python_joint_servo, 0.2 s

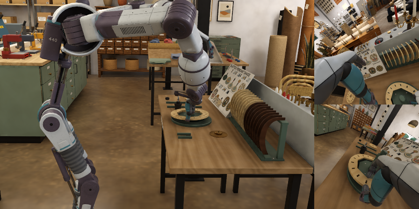R joints -60 137 30 104 23 10 65, 609 -168 860, -3 15 -99, 47 87 12, 16, tips 27 32 134, 27 81 137, 9 56 79. L joints 118 29 -97 105 64 -78 80, 724 -26 1188, 0 0 -100, -100 0 0, 119, tips 22 14 152, 30 -130 154, 6 -130 154. Torso joints 531. Base. Camera -71 -1694 1437, 30 91 -29, 95 -30 2
right.servo_j([-1.055, 2.392, 0.530, 1.817, 0.408, 0.172, 1.134])
right.gripper.move(0.016)
right.move_thumb(0.027, 0.032, 0.134)
right.move_index(0.027, 0.081, 0.137)
right.move_middle(0.009, 0.056, 0.079)
left.servo_j([2.052, 0.506, -1.697, 1.833, 1.115, -1.360, 1.402])
left.gripper.move(0.119)
left.move_thumb(0.022, 0.014, 0.152)
left.move_index(0.030, -0.130, 0.154)
left.move_middle(0.006, -0.130, 0.154)
torso.move(0.531)
base.move(0.000, 0.000, 0.000)

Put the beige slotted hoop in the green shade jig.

right.servo_j([-1.070, 2.384, 0.545, 1.817, 0.422, 0.159, 1.140])
right.gripper.move(0.001)
right.move_thumb(0.027, 0.047, 0.128)
right.move_index(0.029, 0.063, 0.127)
right.move_middle(0.009, 0.055, 0.079)
